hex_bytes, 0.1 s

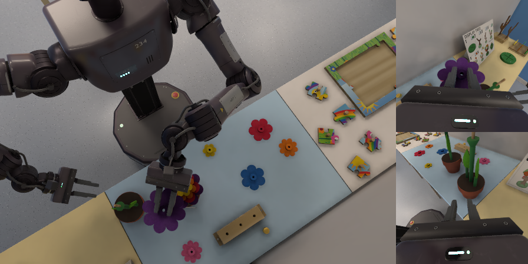R -350 1006 79, 81 57 -12, -15 0 -99, 24. L -89 808 14, -19 51 -84, -97 0 23, 24. Base. Camera 1127, 0 96 27, 100 0 0

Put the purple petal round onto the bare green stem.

800800800800800800C707FF92F8477907FB848FFE800800800
